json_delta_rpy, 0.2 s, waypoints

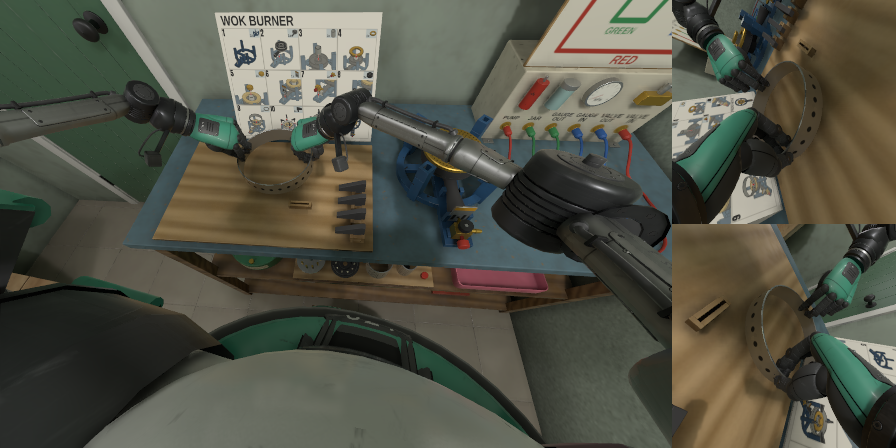R 516 201 59, 35 7 -94, -19 98 0, 0, tips 16 41 124, 25 53 126, 9 53 124, -10 40 64, -21 39 58. L 479 398 58, 35 7 -93, -18 98 0, 0, tips 15 -41 124, 24 -53 126, 3 -54 125, -10 -40 64, -21 -39 58. Base. Head 14 57. Camera 106 19 511, 45 13 -89, 24 -97 -2

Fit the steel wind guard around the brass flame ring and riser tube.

{"right": {"position": {"x": 8.4, "y": -63.4, "z": 58.5}, "rotation": {"roll": 0.1, "pitch": 0.2, "yaw": -0.3}, "thumb": {"thumb_x": 5.5, "thumb_y": 39.8, "thumb_z": -26.1}, "index": {"index_x": -6.7, "index_y": -23.3, "index_z": -12.6}, "middle": {"middle_x": -5.2, "middle_y": -20.6, "middle_z": -11.9}, "ring": {"ring_x": 0.1, "ring_y": -0.1, "ring_z": -4.7}, "little": {"little_x": 0.9, "little_y": 0.7, "little_z": -3.8}}, "left": {"position": {"x": 15.5, "y": -61.2, "z": 58.4}, "rotation": {"roll": 0.1, "pitch": 0.0, "yaw": 0.5}, "thumb": {"thumb_x": 6.4, "thumb_y": -39.5, "thumb_z": -25.2}, "index": {"index_x": -6.9, "index_y": 24.0, "index_z": -12.7}, "middle": {"middle_x": 0.9, "middle_y": 19.9, "middle_z": -13.0}, "ring": {"ring_x": 0.1, "ring_y": 0.1, "ring_z": -4.7}, "little": {"little_x": 1.1, "little_y": -1.0, "little_z": -3.4}}, "base": {"forward": -0.1, "left": 0.5, "turn_left": 0.0}}
